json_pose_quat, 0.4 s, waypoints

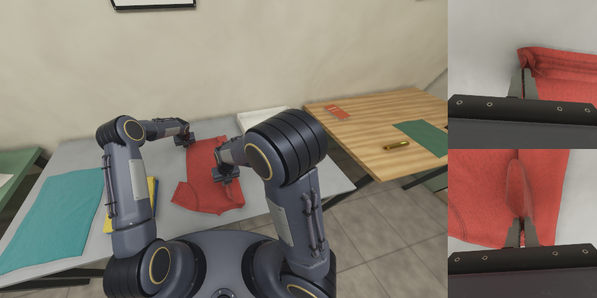R 375 -6 70, 1 0 -100, 27 -96 0, 6. L 649 225 17, 26 7 -96, 27 -96 0, 2. Base. Head 0 50. Camera 50 1 708, 64 0 -77, 0 -100 0
{"right": {"position": [0.375, -0.006, 0.070], "rotation": [0.000, -0.991, -0.137, -0.003], "gripper": 0.006}, "left": {"position": [0.649, 0.225, 0.017], "rotation": [0.018, -0.981, -0.136, -0.137], "gripper": 0.002}, "base": [0.000, 0.000, 0.000], "head": [0.001, 0.872]}

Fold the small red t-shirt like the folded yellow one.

{"right": {"position": [0.385, -0.036, 0.100], "rotation": [-0.002, -0.991, -0.137, 0.000], "gripper": 0.008}, "left": {"position": [0.650, 0.225, 0.016], "rotation": [0.018, -0.982, -0.132, -0.137], "gripper": 0.000}, "base": [0.000, 0.000, -0.001], "head": [0.002, 0.870]}
